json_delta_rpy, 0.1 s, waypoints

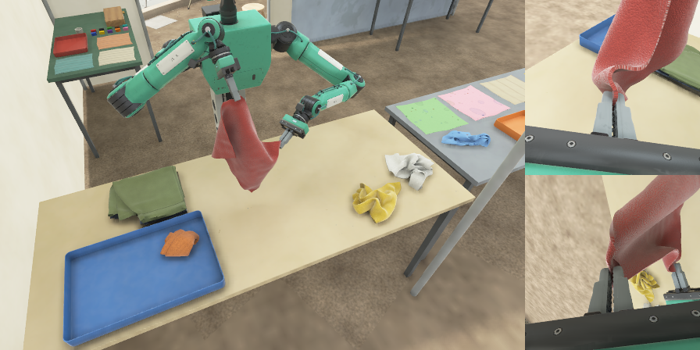R 576 -134 1309, 56 14 -81, -82 3 -57, 4. L 557 35 1040, 41 -81 -42, -89 -45 0, 3. Base. Camera 1454 -362 1870, -66 23 -72, 35 94 -2

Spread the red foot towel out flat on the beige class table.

{"right": {"position": {"x": 11.1, "y": -7.0, "z": -17.6}, "rotation": {"roll": 3.6, "pitch": 6.5, "yaw": -0.5}, "grip": 0.00}, "left": {"position": {"x": 14.0, "y": 29.3, "z": 22.0}, "rotation": {"roll": 6.2, "pitch": 3.3, "yaw": -9.0}, "grip": 0.00}, "base": {"forward": -0.1, "left": 0.6, "turn_left": 0.0}}
